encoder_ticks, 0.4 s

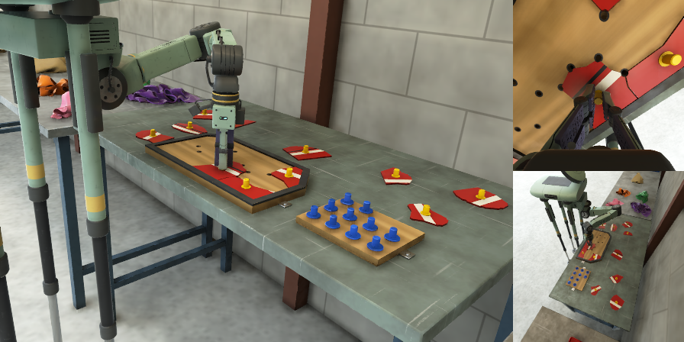R joints 4 106 79 129 -109 -88 -82, 339 -339 44, 0 0 -100, -79 -61 0, 12. Torso joints 619. Base. Camera -447 -1044 446, 74 56 -37, 62 -78 6
2091,3251,2952,3521,809,1049,1113,12,619,0,0,2048

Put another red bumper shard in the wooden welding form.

2093,3251,2954,3521,811,1050,1111,23,619,0,0,2048
